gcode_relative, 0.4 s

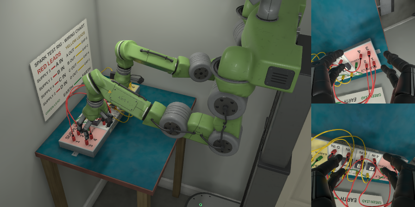R 565 -11 157, 16 6 -99, -29 96 1, 88, tips 18 -52 147, 18 52 147, -18 52 147, -18 -52 147. L 575 191 157, 16 -8 -98, 45 89 0, 87, tips 18 52 147, 18 -51 147, -18 -51 147, -18 51 147. Base. Camera 20 1010 1092, 26 -72 -64, -93 -36 2

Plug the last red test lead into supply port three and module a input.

T1 G91 G1 X-18.6 Y-48.3 Z3.3 A0.4 B-1.8 C0.5 S90.4
T2 G91 G1 X-21.3 Y-8.5 Z3.7 A-0.7 B-1.7 C1.9 S89.8
